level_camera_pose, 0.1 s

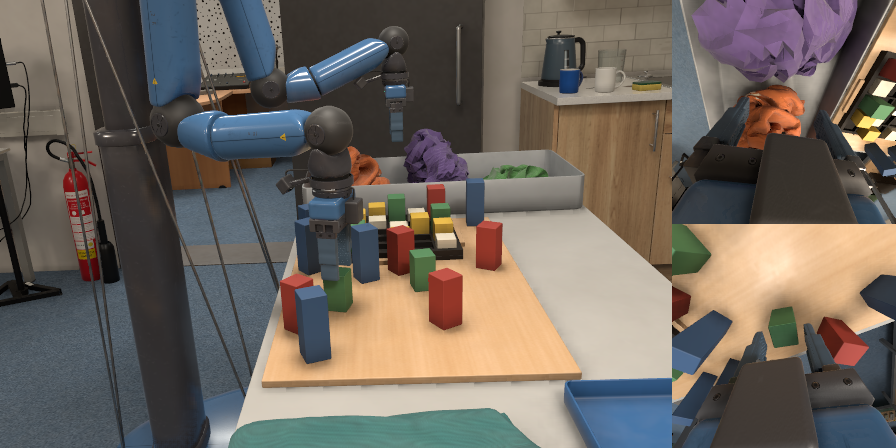R -22 391 958, 0 100 0, -32 0 -95, 55. L 136 295 1586, 0 100 0, -4 0 -100, 94. Base. Camera 480, -2 32 95, 100 6 0
R494598490500600500468500405055 L534574647500600500496500400094 B500500500

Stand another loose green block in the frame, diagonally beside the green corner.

R494602490500600500468500405055
